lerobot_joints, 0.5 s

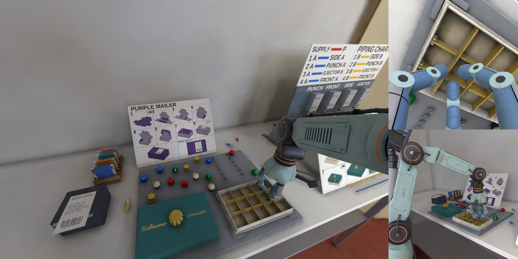R joints 10 -1 105 3 62 -119, 407 -62 921, 1 1 -100, -31 95 1, 16, tips 0 -16 146, 14 8 147, -13 8 147. Torso joints 96. Base. Camera 88 210 1367, 86 0 -51, 0 -100 0
{"j1.pos": 9.8, "j2.pos": -0.5, "j3.pos": 105.3, "j4.pos": 3.1, "j5.pos": 62.3, "j6.pos": -119.0, "grip.pos": 11, "thumb_x.pos": 0.0, "thumb_y.pos": -16.4, "thumb_z.pos": 146.5, "index_x.pos": 13.6, "index_y.pos": 8.1, "index_z.pos": 146.6, "middle_x.pos": -13.2, "middle_y.pos": 7.8, "middle_z.pos": 146.6, "t1.pos": 95.6, "forward.pos": 0.0, "left.pos": 0.0, "turn_left.pos": 0.0}

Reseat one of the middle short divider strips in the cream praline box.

{"j1.pos": 4.0, "j2.pos": -2.4, "j3.pos": 106.8, "j4.pos": 1.0, "j5.pos": 63.4, "j6.pos": -112.0, "grip.pos": 11, "thumb_x.pos": 0.0, "thumb_y.pos": -16.6, "thumb_z.pos": 146.4, "index_x.pos": 14.0, "index_y.pos": 8.2, "index_z.pos": 146.7, "middle_x.pos": -12.7, "middle_y.pos": 8.4, "middle_z.pos": 145.9, "t1.pos": 95.6, "forward.pos": 0.1, "left.pos": 0.0, "turn_left.pos": 0.0}
